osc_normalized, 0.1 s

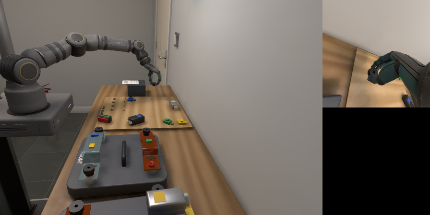R 601 283 108, 0 1 -100, 85 -52 -1, 20, tips 13 22 105, 20 54 105, 5 55 105. Base. Camera 484 -784 424, 14 91 -40, 99 -13 5

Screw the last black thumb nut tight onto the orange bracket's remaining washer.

[0.000, 0.005, -0.001, 0.000, 0.000, 0.000, 0.87, 0.000, 0.000, 0.000, 0.000, 0.000, 0.000, 0.000, 0.000, 0.000, 0.000, -0.022, 0.000]
